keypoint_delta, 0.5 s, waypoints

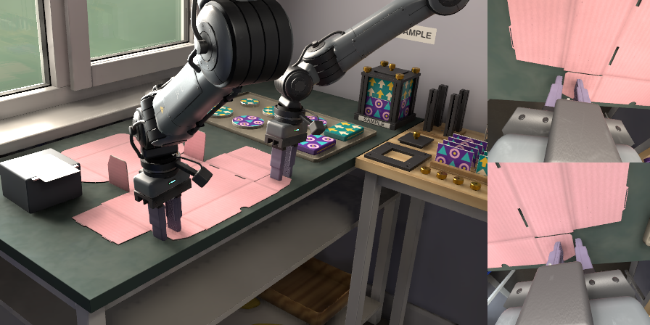R 109 566 1241, -6 100 -7, 65 10 76, 27. L -119 566 974, 6 100 7, 64 -9 76, 26. Base. Camera 1330, 2 40 92, 100 -4 0

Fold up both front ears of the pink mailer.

R495499491502500502495500496 L508499506498500499504500506 B500500500
